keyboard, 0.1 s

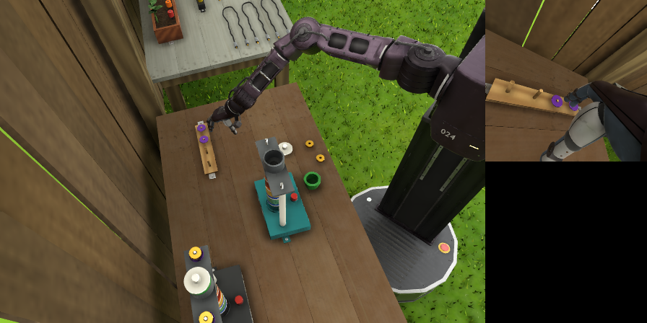R -175 991 791, 0 100 0, -96 0 28, 79, tips 13 -6 105, 20 85 106, 5 85 105, -8 34 55, -18 33 50. Base. Camera 1099, -9 83 55, 99 10 0

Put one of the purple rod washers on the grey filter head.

> a2 f6 w5 e1 x1
